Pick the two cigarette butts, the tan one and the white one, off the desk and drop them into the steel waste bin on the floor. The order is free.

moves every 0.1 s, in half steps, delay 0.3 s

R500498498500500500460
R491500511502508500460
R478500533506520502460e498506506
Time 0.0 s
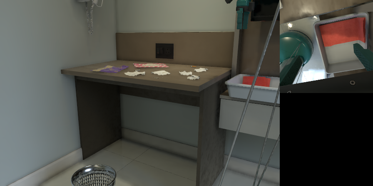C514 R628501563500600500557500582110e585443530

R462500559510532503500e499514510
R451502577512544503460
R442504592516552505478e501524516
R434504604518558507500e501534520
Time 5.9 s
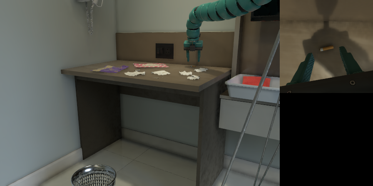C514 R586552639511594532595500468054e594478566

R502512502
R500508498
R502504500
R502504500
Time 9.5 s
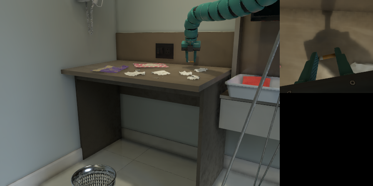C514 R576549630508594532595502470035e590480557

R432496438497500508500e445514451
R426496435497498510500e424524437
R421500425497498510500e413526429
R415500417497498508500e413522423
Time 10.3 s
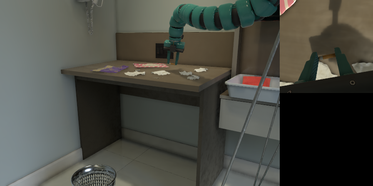C514 R542549598492596527594516471035e560488527

R409498418497498510500
R409496416497498510500
R406498412497498512500
R402498408497498512500
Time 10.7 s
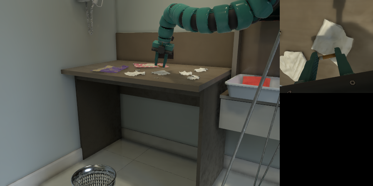C514 R522549581484596524593523471035e548489512

R400502406497498512500
R402504408497498512500
R404514408495498512500
R404522410495498514500
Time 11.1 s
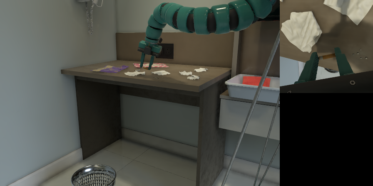C514 R501548562476595522591530472035e540490498

R406534414497498514500
R409544416497498514500
R411556419497496516500
R417564425497498516500
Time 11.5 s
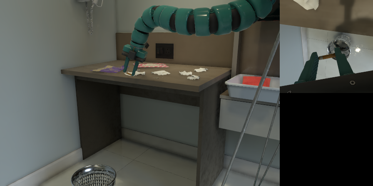C514 R481554543468593518589536471035e536493488

R421572427497498516500
R421574427497498516500
R428574432497498514500e483552511
R436568438497498512500e475542512
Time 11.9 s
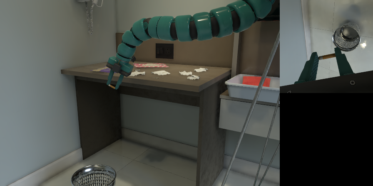C514 R462568527459590516585544472035e535501486

R443558449e465520518
R455552455e457496523
R464538464e453482519
R472530472e449478511
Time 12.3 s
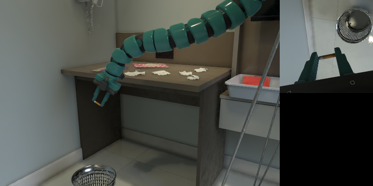C514 R448583514453587514582549472035e529508490

R483516485e462478506
R492500499e484488503
R500498500
hold
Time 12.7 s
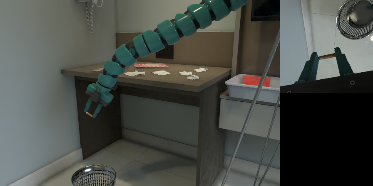C514 R442590508452587514582550472035e519505492

hold
R500502498
R500510498e498508502
R500518500e500522504
R500528500e500532502
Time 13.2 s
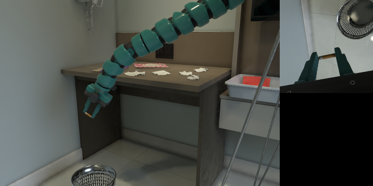C514 R441591508452587513582550472035e519505492

R500538500e498538502
R502548500e496544502
R500554498e492544502
R500552498e490542501
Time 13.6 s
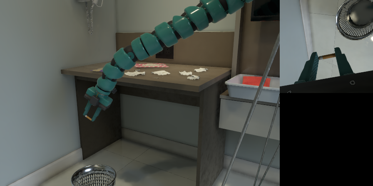C514 R441596508452587513582550472035e519511492

R502546498500500500500e496544502
R504546500e498544502
R502542500e498542502
R502540498e500544500
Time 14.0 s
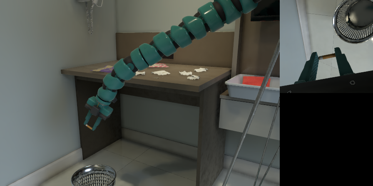C514 R441608508452587513582550472035e518521492

R502542498e500544500
R502544500e498542500
R500540500e498540500
R500538498e498540500
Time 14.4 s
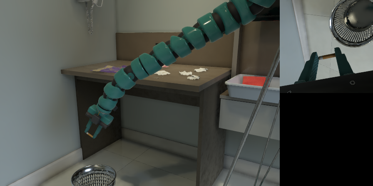C514 R442617507452587513582550472035e518531492

R502540496e500542500
R502540498e500544500
R502540500e500542502
R500540500e498542502
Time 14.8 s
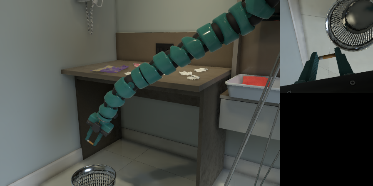C514 R441626508452587513582550472035e518540492

R500544500e498544500
R500544498e498544500
R502542498e500544500
R502540498e502544500
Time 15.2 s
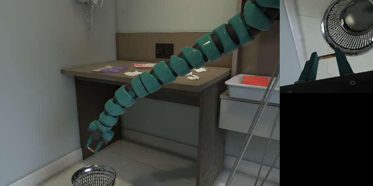C514 R441636508452587513582550472035e518549492

R502534500e506546502
R500522500e508538501
R500510500e504520500
Re498504500
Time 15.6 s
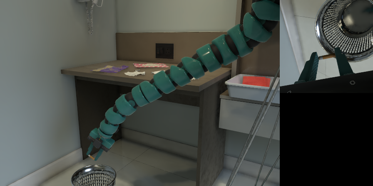C514 R442645507452587513582550472035e518559492

hold
R500500498
R500500496
hold
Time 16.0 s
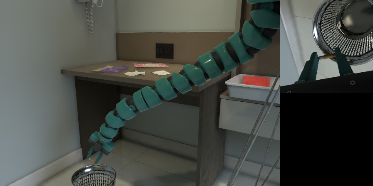C514 R442647508452587513582550472035e519562492

R500498498500500500516
hold
hold
hold
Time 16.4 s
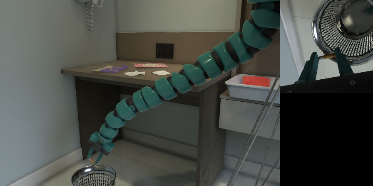C514 R441648508452587513582550472035e519562492

hold
hold
hold
hold
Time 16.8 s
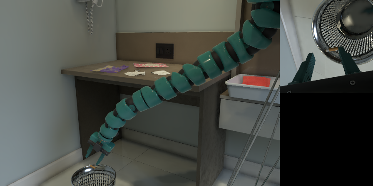C514 R441648508452587513582550472051e519561492

hold
hold
R502500502
hold
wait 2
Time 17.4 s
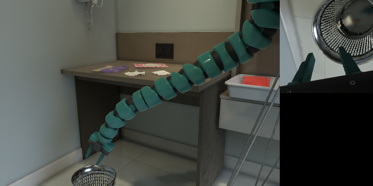C514 R441648508452587513582550472051e519561492

R507476510502496498503
R511452523506492496500
R516430535508490494500
R522422537507488492500e526454530
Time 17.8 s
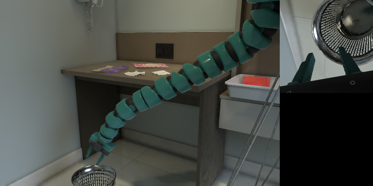C514 R442648508452587513582549472051e520561493

R523406547509488491500e519432545
R523396553511486489500e517414551
R521418543509488491500
R515456523504492494500
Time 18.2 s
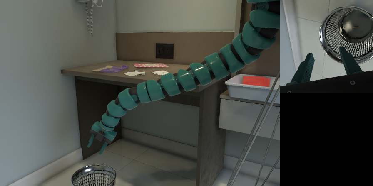C514 R445632515455588514586547481054e526552499

R509478509502496496500
R507480510502498496500
R507480510502496496500
R505478510502496498500
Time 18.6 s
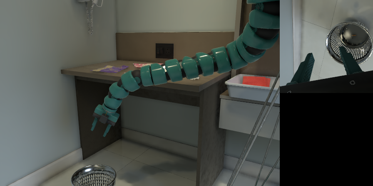C514 R448618523458589516589544490054e528541505

R504480506502498500500
R504480506502498498500
R504480508502498498500
R504480508502498498500
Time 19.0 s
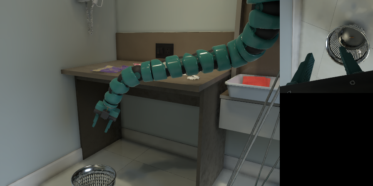C514 R450614525459590516590542492054e529538507

R496476502504496500500e499500492
R494474502504494500500e500524470
R509474511502496496500e503534458
R522456531506496494500e500518462
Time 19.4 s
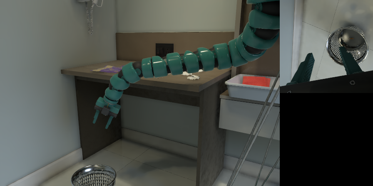C514 R450610527460590517591541495054e529536507

R522432539510492493500e494494470
R523416543511488491500e485480481
R523404549511486489500e477474489
R525394553513484487500e470468500
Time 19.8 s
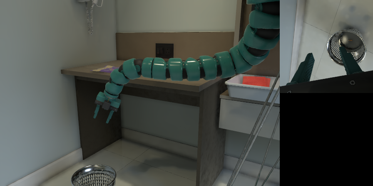C514 R452601531462591518592539499054e529539500

R525386555515484487500e467460514
R526382557513484487500e478444535
R528382560513484487500e491428553
R532388566513484487500
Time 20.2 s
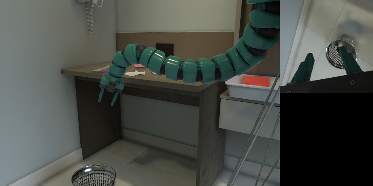C514 R458581542466592521594532513054e524532499

R537400572513484487500
R541414578513486489500e523432575
R550436591511486489500
R561460602511484489500
